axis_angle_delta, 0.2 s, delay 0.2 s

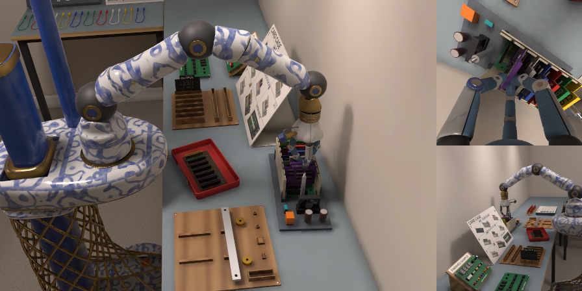R 634 -72 117, -2 -7 -100, 7 99 -7, 5, tips 0 -13 147, 7 7 145, -7 7 145. Base. Camera 320 -1063 1003, 5 78 -63, 100 -9 -3

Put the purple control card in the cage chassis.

position: 0.0 0.0 0.0; gripper: 1.2; thumb: 0.0 -0.3 0.0; index: 0.3 0.2 -0.1; middle: -0.3 0.2 -0.1
